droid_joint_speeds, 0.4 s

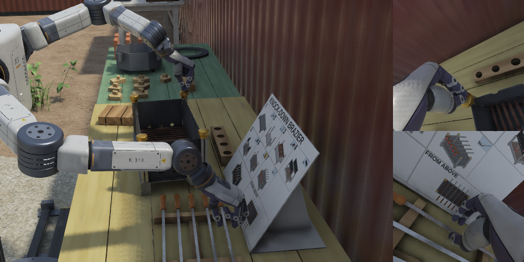R joints 67 54 -74 62 72 -45 13, 691 -463 50, 0 0 -100, 100 -4 0, 21, tips 15 29 125, 24 65 125, 6 64 125, -10 40 66, -22 40 59. L joints 108 34 -110 94 68 -71 81, 648 159 211, -1 0 -100, -96 -26 1, 0, tips 16 -43 124, 23 -50 126, 7 -48 124, -10 -40 60, -21 -39 55. Torso joints 653. Base. Camera 501 -1454 732, 11 91 -39, 99 -12 -2

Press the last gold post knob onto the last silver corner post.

[0.00, -0.01, 0.00, -0.02, 0.00, 0.00, -0.01, 0.78, 0.000, 0.000, 0.000, 0.000, 0.000, 0.000, 0.000, 0.000, 0.000, 0.000, 0.000, 0.000, 0.000, 0.000, 0.000, -0.01, 0.00, 0.00, -0.01, 0.00, 0.01, -0.01, 1.00, 0.001, -0.014, -0.008, -0.001, 0.007, -0.005, 0.001, 0.008, -0.006, 0.000, -0.003, -0.003, 0.000, -0.003, -0.002, 0.001, 0.000, 0.000, 0.000]
